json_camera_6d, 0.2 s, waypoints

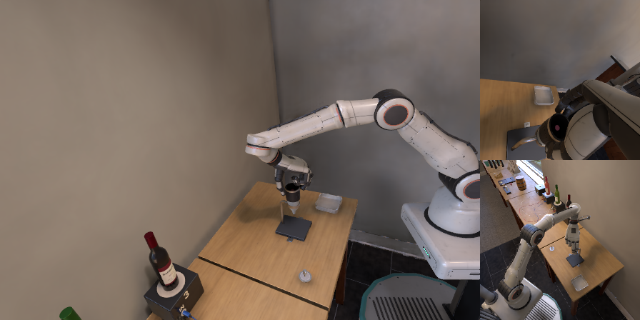R 219 117 1068, 15 86 49, 92 -31 25, 65, tips 21 24 176, 33 110 177, 8 110 178, -14 57 94, -30 55 85. Base. Camera 880, -16 -86 -48
{"arm": {"position": [0.219, 0.117, 1.068], "rotation": [-0.365, -0.416, 0.833, 0.918, -0.308, 0.248], "gripper": 0.065, "thumb": [0.021, 0.024, 0.176], "index": [0.033, 0.110, 0.177], "middle": [0.008, 0.110, 0.178], "ring": [-0.014, 0.057, 0.094], "little": [-0.030, 0.055, 0.085]}, "base": [0.000, 0.000, 0.000]}

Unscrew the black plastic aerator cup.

{"arm": {"position": [0.219, 0.120, 1.069], "rotation": [0.027, -0.490, 0.872, 0.987, -0.123, -0.100], "gripper": 0.064, "thumb": [0.021, 0.024, 0.176], "index": [0.033, 0.110, 0.177], "middle": [0.008, 0.109, 0.177], "ring": [-0.014, 0.057, 0.094], "little": [-0.030, 0.056, 0.084]}, "base": [0.000, 0.000, 0.000]}
